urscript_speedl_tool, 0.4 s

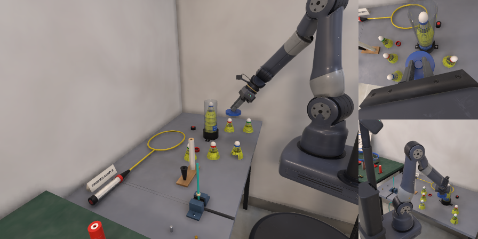R 264 337 979, -63 77 10, 15 0 99, 22. Base. Camera 526, -2 36 93, 100 6 0

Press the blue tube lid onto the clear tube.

speedl(in_tool([0.212, 0.037, -0.078, 0.05, 0.00, -0.06]), a=5)
rq_move(222)
set_base([0.000, 0.000, 0.000])
